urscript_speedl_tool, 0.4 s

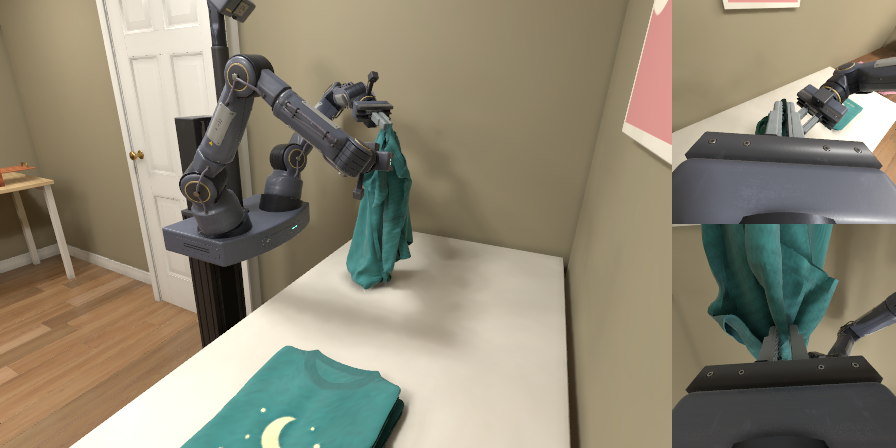R 126 194 1044, 40 21 89, -91 0 41, 16. L 140 96 1076, 34 34 -88, -93 0 -36, 5. Base. Camera 580, 0 34 94, 100 1 0

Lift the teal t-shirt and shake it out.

speedl(in_tool([0.000, 0.001, -0.001, 0.00, 0.00, 0.01]), a=5) # right
rq_move(247) # right
speedl(in_tool([0.000, 0.000, 0.000, 0.00, 0.00, 0.00]), a=5) # left
rq_move(245) # left
set_base([0.000, 0.000, 0.000])
